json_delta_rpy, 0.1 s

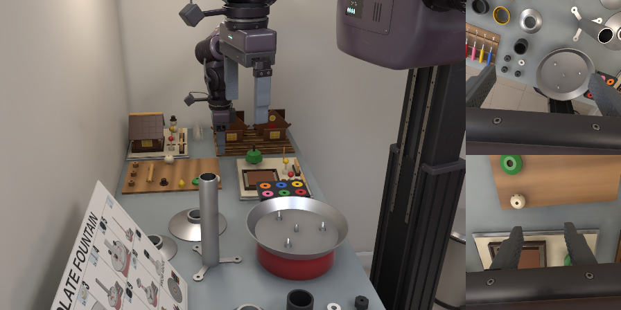R 336 -350 108, 0 1 -100, -27 -96 -1, 48. L 474 169 426, 0 0 -100, 0 -100 0, 110. Base. Camera 741 804 665, -32 -84 -43, -93 36 0

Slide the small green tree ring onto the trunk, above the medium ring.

{"right": {"position": {"x": 19.5, "y": 4.9, "z": -8.7}}}
